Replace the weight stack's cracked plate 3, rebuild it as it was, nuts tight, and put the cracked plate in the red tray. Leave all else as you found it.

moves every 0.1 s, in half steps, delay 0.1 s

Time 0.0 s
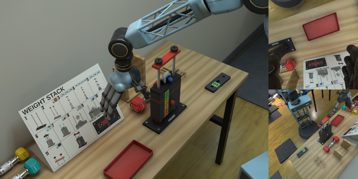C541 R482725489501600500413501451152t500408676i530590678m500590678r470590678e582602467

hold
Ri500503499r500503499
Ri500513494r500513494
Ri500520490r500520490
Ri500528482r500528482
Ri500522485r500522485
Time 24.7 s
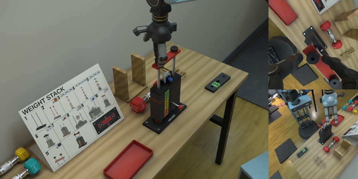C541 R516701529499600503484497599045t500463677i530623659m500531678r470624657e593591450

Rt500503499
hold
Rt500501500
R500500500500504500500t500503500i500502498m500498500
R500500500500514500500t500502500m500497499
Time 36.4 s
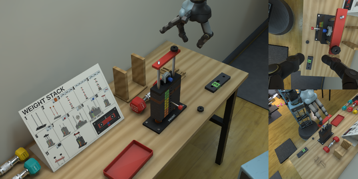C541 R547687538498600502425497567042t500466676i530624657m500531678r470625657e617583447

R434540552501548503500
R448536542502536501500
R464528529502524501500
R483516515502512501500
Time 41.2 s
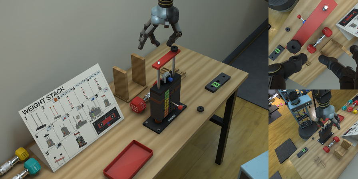C541 R521702557497600500400497507030t500472675i530599674m500525677r470599674e597599475

R483500450502522501500t500496501i500518488r500516489
R514498454500522500500i500513491r500514489
R538498468500524500500i500509493r500511491
R549498485500524500500t500499500r500507494
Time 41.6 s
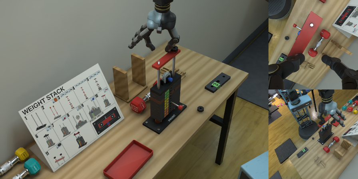C541 R519702548497600501403497524039t500468675i530622660m500531678r470619661e596596469

R552500498500524500500t500496501
R550502519500524500500t500494501r500502499
R545502533498522499500t500493501
R535502548498522499500t500495501
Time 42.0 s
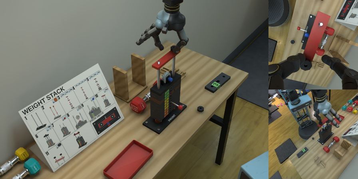C541 R530701548497600502410497544044t500464676i530624658m500531678r470625657e601592464

R518504553500522500500
R498502547500522500500t500501500
R485500540500522500500t500503500
R473500533500522500500t500505499
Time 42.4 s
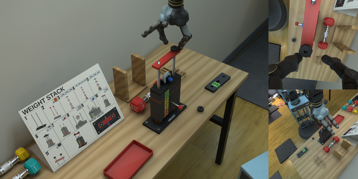C541 R532702557498600501418497557048t500460677i530624657m500531678r470625657e600595468

R461500519502524501500t500508499
R455500499502524501500t500509499
R455500477500524500500t500508499
R467500459499524502500t500503500
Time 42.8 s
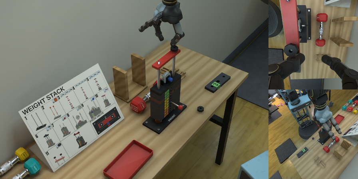C541 R525702562498600502428497570038t500470675i530624657m500531678r470624657e595598472

R491502456500526500500t500498501
R517500463500526500500t500496501
R530502470500524500500t500493501
R542502480500524500500t500491502
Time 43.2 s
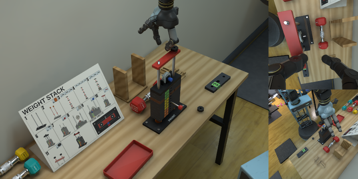C541 R523701553498600503442497582033t500475674i530624657m500531678r470624657e593596467

R555502494500524500500t500489502
R558502515500524500500t500491502
R552502530500522500500t500494501
R533500537498522499500t500499500
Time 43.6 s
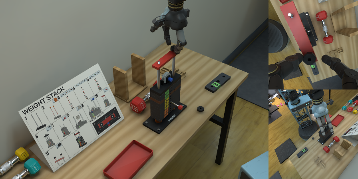C541 R534702554498600503461496592047t500461677i530624657m500531678r470624657e599593463

R518500538498522499500t500502500
R503502543500522500500t500504499
R488500543502522501500t500507499
R470500530502524501500t500510498
